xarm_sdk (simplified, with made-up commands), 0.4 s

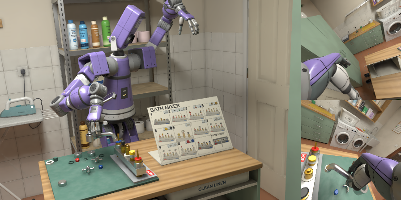R 426 -429 190, 3 3 -100, 62 -78 0, 13, tips 15 32 124, 23 60 125, 5 60 125, -10 42 56. L 348 279 616, 0 0 -100, -100 0 0, 96, tips 15 12 123, 21 -106 124, 4 -106 125, -13 -107 122. Base. Camera 1719 -1154 704, -75 61 -24, 64 76 -7
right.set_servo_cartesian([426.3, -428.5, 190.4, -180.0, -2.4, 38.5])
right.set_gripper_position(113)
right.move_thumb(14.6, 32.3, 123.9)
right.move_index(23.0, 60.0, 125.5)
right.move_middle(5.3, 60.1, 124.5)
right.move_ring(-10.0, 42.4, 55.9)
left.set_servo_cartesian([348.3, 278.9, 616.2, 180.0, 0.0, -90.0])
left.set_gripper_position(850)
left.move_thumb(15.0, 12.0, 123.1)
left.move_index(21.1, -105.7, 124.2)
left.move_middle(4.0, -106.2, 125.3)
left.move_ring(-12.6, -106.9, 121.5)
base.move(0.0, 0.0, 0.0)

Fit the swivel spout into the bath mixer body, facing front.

right.set_servo_cartesian([465.3, -368.7, 188.8, -180.2, -2.4, 55.5])
right.set_gripper_position(0)
right.move_thumb(18.2, 58.9, 112.5)
right.move_index(21.1, 45.3, 120.2)
right.move_middle(5.5, 49.0, 119.0)
right.move_ring(-9.9, 42.4, 55.9)
left.set_servo_cartesian([348.4, 279.2, 616.1, 180.0, 0.0, -90.0])
base.move(0.0, 0.1, 0.0)
